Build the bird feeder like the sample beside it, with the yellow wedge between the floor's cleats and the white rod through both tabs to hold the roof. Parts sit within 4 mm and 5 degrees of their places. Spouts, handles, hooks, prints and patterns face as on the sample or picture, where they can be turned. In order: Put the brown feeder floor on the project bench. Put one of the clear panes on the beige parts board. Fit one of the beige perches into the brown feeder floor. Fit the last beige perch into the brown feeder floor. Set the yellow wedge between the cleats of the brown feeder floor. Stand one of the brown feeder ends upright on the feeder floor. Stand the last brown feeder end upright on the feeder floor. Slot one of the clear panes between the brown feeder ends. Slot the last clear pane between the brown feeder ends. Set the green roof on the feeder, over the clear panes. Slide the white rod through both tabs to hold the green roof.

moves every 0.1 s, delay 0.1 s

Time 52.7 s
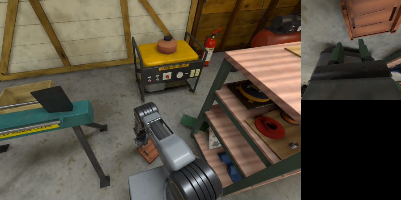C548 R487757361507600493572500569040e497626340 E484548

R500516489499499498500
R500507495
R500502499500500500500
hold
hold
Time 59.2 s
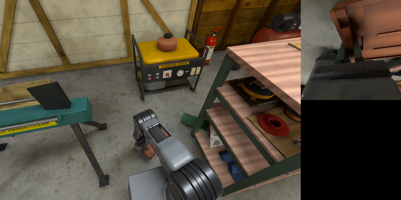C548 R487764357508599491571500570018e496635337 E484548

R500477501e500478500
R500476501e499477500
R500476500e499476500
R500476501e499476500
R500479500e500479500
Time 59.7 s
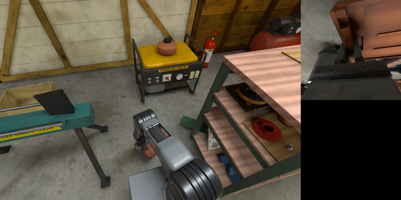C548 R487764357508599491571500570018e496635337 E484548

R500479501e500479500
R500479500e500480500
R500477501e500477500
R500476500e499476500
R500476501e499476500
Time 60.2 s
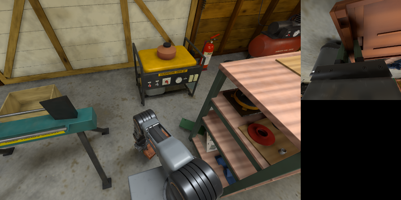C548 R487765357508599491571500571018e496636337 E484548

R500478500e500478500
R500477501e500477500
R501475500e500475500
R500476501e500476500
R500476500e499476500
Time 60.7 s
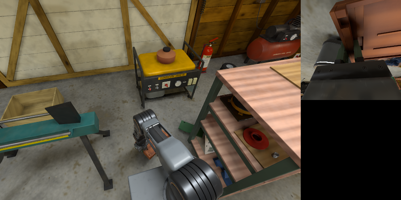C548 R487765357508599491571500571018e496636337 E484548

R500477500e499477500
R500476501e499476500
R500477501e500477500
R500477501e500477500
R501477500e500477500
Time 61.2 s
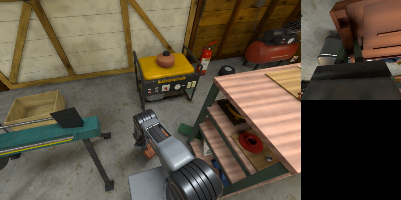C548 R486765357508599491571500571018e496636337 E484548

R500476501e500476500
R500476501e499476500
R500477500e499477500
R500478500e499477500
R500479501e500479500
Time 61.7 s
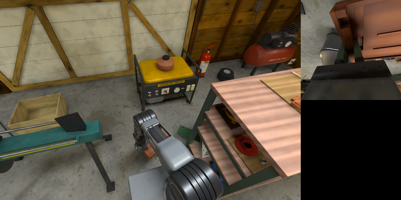C548 R487765357509599491571500571018e496636337 E484548

R500479501e500479500
R500477500e500477500
R500476500e499476500
R500477501e499477500
R500478501e500478500
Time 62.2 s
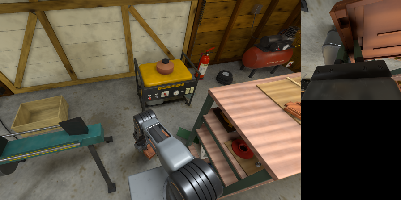C548 R487765357508599491571500570018e496636337 E484548

R500478500e500478500
R501478500e500478500
R501481500e500481499
R500484501e500485499
R500488501e500488499
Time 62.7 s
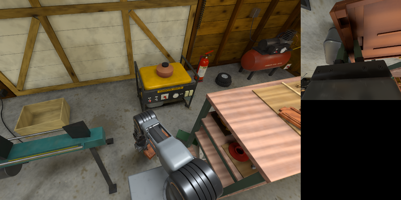C548 R487765357508599491571500571018e496637337 E484548

R500491500e499493500
hold
hold
hold
R501491501
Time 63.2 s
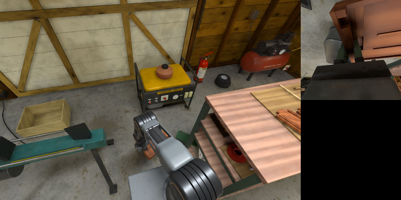C548 R487767357509599491571500571018e496638337 E484548

R502484501502501498500
R503472501502502498500
R504461500501502499500
R505450501501502499500
R506445500500503499500
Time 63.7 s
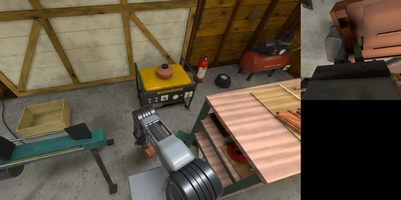C548 R488756357509599492572499569018e496626339 E484548

R505443500500503499500
R506442500500503499500
R506442501501503499500
R506442501501503499500
R506443501
